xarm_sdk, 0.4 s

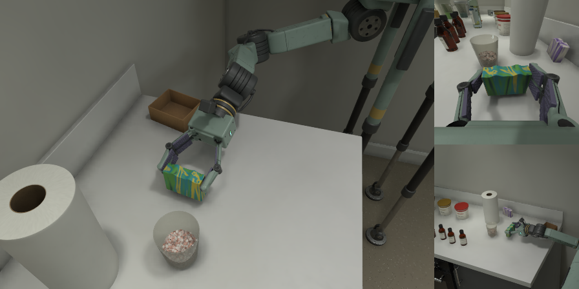R 551 733 61, 18 93 -32, 98 -19 0, 82. Camera 367 1075 548, 22 -66 -72, -95 -30 -2
arm.set_servo_cartesian([550.6, 732.9, 61.2, 179.9, -71.1, 79.2])
arm.set_gripper_position(583)

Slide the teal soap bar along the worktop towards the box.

arm.set_servo_cartesian([498.3, 691.8, 60.5, 179.7, -70.8, 77.2])
arm.set_gripper_position(524)
